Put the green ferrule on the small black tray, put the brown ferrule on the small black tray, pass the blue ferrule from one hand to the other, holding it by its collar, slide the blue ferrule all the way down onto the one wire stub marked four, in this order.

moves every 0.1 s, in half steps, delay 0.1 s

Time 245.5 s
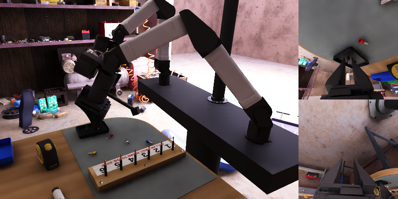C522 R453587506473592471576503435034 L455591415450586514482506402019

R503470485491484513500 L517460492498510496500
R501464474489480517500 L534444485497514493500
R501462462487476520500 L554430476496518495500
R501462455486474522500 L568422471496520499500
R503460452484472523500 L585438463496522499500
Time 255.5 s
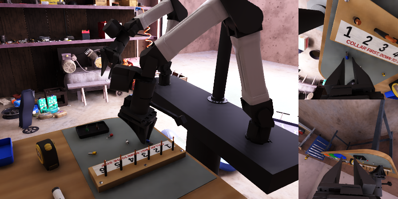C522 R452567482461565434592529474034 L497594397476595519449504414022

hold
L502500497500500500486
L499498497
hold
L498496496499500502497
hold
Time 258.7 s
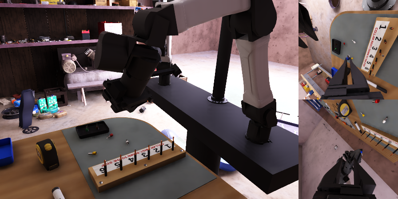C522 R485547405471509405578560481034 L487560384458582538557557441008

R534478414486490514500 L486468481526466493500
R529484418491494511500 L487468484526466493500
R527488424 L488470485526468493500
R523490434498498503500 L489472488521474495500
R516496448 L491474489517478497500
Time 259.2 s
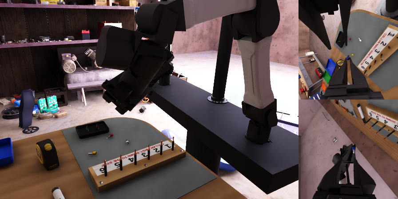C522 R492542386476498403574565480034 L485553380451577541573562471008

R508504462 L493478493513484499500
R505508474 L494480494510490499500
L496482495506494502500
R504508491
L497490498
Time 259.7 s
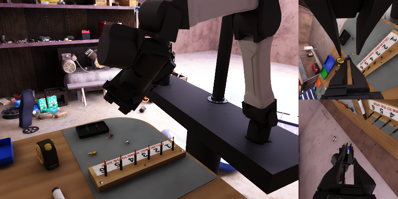C522 R492542382476498403574565480034 L484551379450576542576562480008

hold
R502508494502500501483
R491516489501500498500
R478520486501502496500
R475522483502502494500
R473518487
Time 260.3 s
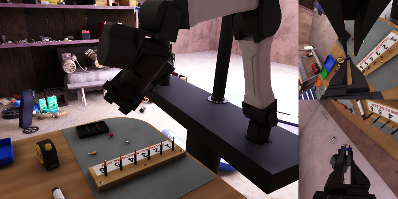C522 R491544380476499403575564481017 L484551378449576541576562480008

R471520490502502497500
R476522493502502497500
R484516494502502497500
hold
hold
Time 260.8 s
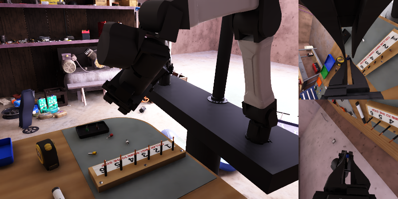C522 R487546379475500403576562480017 L484551378449576541576562480008

hold
R493500496499498502500
R491494496
R491494496498498503500
hold
hold
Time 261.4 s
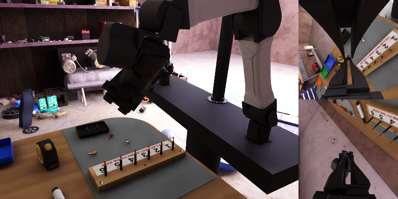C522 R486546379476499403575563481017 L484551378449576541576562480008

hold
R494500501498502499500
R494506506498504499500
hold
hold
R495508504
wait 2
R498512499500500500500
R502516494501498503500
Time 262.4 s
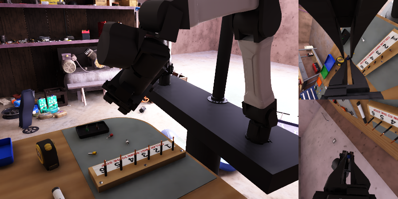C522 R486546379475499403575563480017 L484551378449576541576562480008

hold
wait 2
R502508497500498500500
R505502496499496502500
R502502497
hold
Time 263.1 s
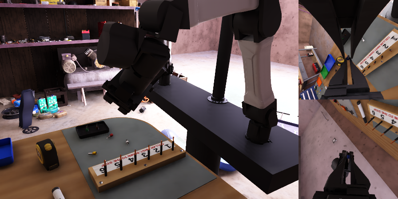C522 R487546379476498403575563480017 L484551378449576541576562480008

hold
R499504497500500500492
hold
hold
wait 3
L501490503504500501514
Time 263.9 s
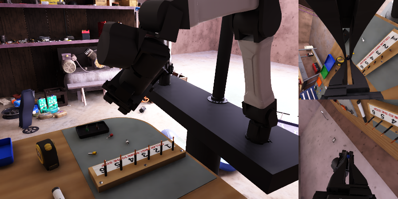C522 R487546379476498403575563480009 L484551378449576541576562480008

hold
hold
L497492501502498501500
hold
L498492499
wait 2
R507490500497500501500 L502502489499500502500
R512482501498500499500 L509510480496502502500
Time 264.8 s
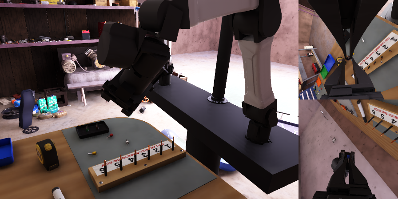C522 R487546379476498403575563480009 L484550378449575542576562480022

R513498492503502492500 L518512473488506507500
R516516484510502485500 L527512470479510510500
R517514475510502478500 L538512468471514514500
R515516471511502473500 L547506466464518517500
R509526472513502470500 L549500466462520518500
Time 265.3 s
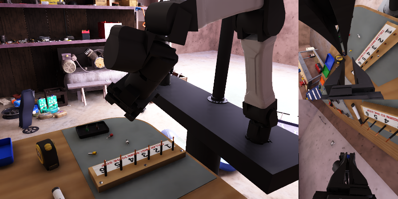C522 R489548377475505403580558482009 L488553373447577537571563469022

R505540474517502471500 L549498466459520518500
R507544476520500470500 L548500467460520517500
R507542476518500469500 L550504469461520515500
R505536474517502468500 L550502469461520512500
R501534477517504468500 L550500469459520511500
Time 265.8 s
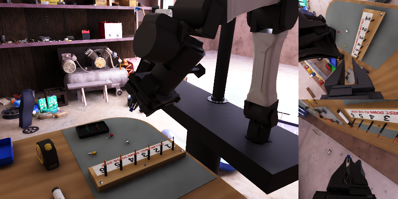C522 R491553371478522405592537487009 L500554365442578522554557438022

R498534477518504469500 L551498467457520510500
R497536479518502469500 L553500468458520508500
R496538481516502470500 L554500469459518507500
R498540482516502470500 L553500471459518504500
R499540483517502471500 L553500471459520504500
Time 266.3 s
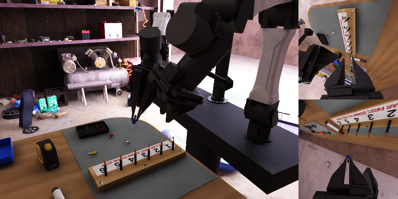C522 R492559366483537409598515488009 L512554359439579507538537416022

R499540483517502471500 L553500471458520501500
R497538486516504472500 L553500471460518499500
R498538489514504476500 L549500473462516499500
R499538490511502483500 L543498476467514499500
R501540491 L535498480472512498500
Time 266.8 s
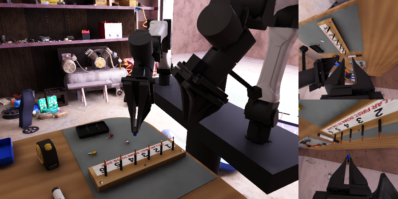C522 R492565363490549413599497487009 L522554353439579494525513404022

R502538494 L526498483479508498500
R498532499 L518500488486506500500
R498524499502500497500 L510500492
hold
L503500495496500499500
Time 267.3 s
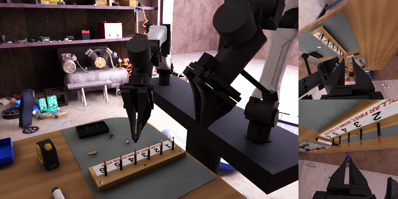C522 R493568362492550414599494487009 L527554351439578488519499402022

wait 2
R496530502504500501500
R495534504505500503500
R495538504
R492538504
R497530501503502502500
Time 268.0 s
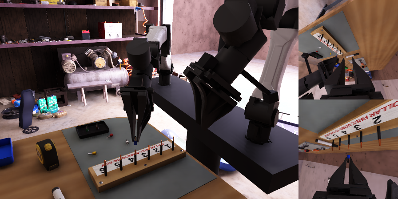C522 R493570362492551415599496488009 L528554351439578488519499402022

hold
hold
R496516499
hold
R494518501502500501500
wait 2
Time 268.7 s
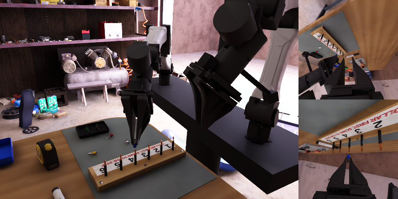C522 R492572362491551415599496487009 L528554351439578488519499402022

R503522499503500499500
R504528498502500497500
R498534499
R503536499505500496500
R506536502
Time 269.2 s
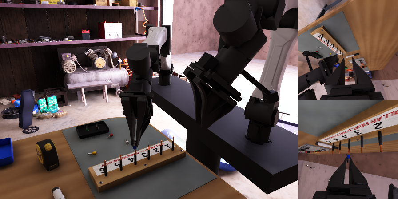C522 R493573362491551415599495487009 L528554351439578488519499402022

R502532501
hold
hold
hold
R503530499503498499500
R503540499504496501500
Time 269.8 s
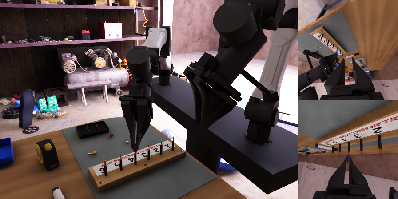C522 R493575362491553415599495487009 L528554351439578488519499402022

R500548500
R503552502508496498500
R501552503
R504554501
hold
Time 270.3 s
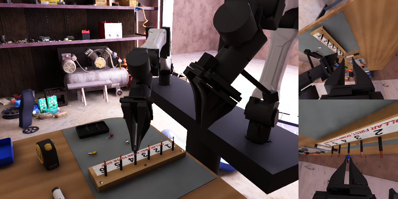C522 R493576362492553415599496488009 L528554351439578488519499402022

R503554502
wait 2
R502518501503498499500
R501486498497498501500
R500476500494498501500 L502498497
R500470500490500501500
R504468501487500501500
R500466500484500502500
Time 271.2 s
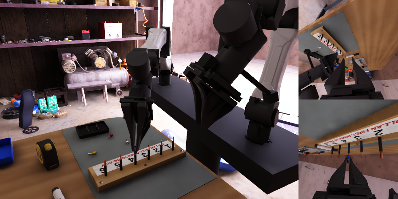C522 R493576362492551415599496488009 L527554351439578488518499402022

R497464498483500501500
R501464496482500502500
R504466498484500502500
R497470501484500502500
R496476502487500501500
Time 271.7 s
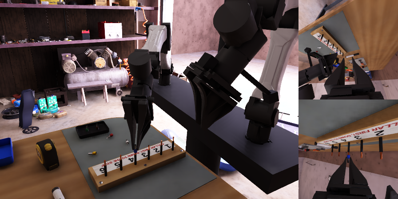C522 R493575362491544411599496488009 L528554351439578488519499402022

R503480502490500501500
hold
R497478501
hold
hold
R498494499496500502500
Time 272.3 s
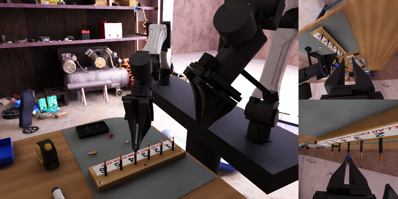C522 R493575362491541409599496488009 L528554351439578488519499402022

R498514499499498504500
R496518499502498504500
R496518499
R499524497
R499528497
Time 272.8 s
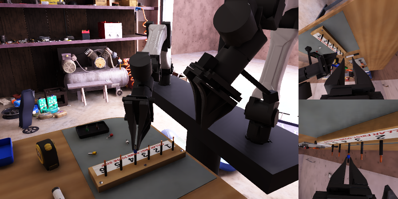C522 R493576362491541409599498489009 L528554351439578488519499402022

hold
hold
R500518500
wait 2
R497524501504500501500
R500530500
R499532502
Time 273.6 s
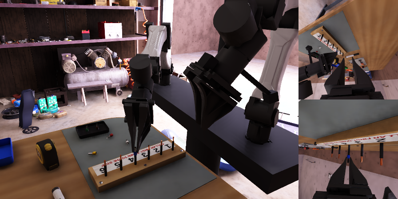C522 R493578362491542410599498489009 L528554351439578488519499402022

R494530501504500501500
R500528500
R502530501
hold
hold
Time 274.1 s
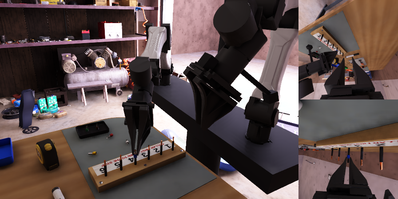C522 R493579362491542410599498489009 L528554351439578488519499402022

R499528502504500501517
hold
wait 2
R497516501503500499500
R497500501500500500500
R498478499499500502500
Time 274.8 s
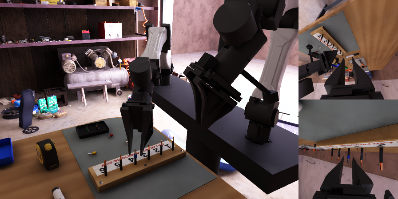C522 R493579362491542410599498489026 L528554351439578488519499402022

R497450501496500502500
R499426509
R504406522494498501500
R503398531
R505410532
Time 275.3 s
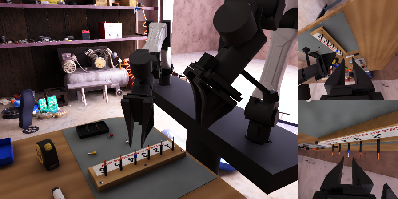C522 R493570366491543410599498489026 L528554351439578488519499402022

R504436527
R503466524
R501488520502500501500
hold
hold
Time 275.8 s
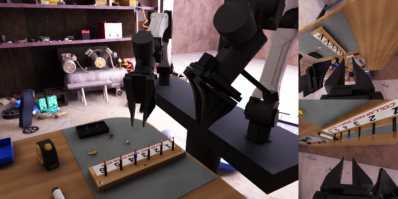C522 R494563369491541409599498489026 L528554351439578488519499402022

hold
hold
hold
hold
hold
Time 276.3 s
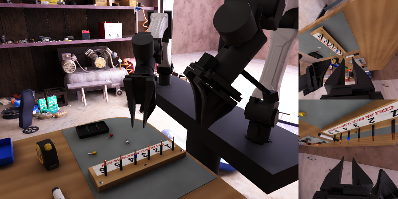C522 R494563369491541409599498489026 L528554351439578488519499402022

hold
hold
hold
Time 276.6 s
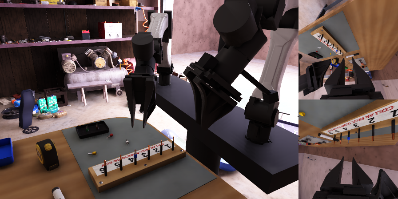C522 R494563370491541409599498489026 L528554351439578488519499402022

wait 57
L502498497
hold
hold
hold
hold
hold
hold
hold
hold
hold
hold
hold
hold
hold
hold
hold
hold
hold
hold
hold
hold
hold
hold
hold
hold
hold
hold
hold
hold
hold
hold
hold
hold
hold
hold
hold
hold
hold
hold
hold
R498484503
hold
hold
hold
hold
hold
hold
hold
hold
hold
hold
hold
hold
hold
hold
hold
hold
hold
hold
hold
hold
hold
hold
hold
hold
hold
hold
hold
hold
hold
hold
hold
hold
hold
hold
hold
hold
hold
hold
hold
hold
hold
hold
hold
hold
hold
done
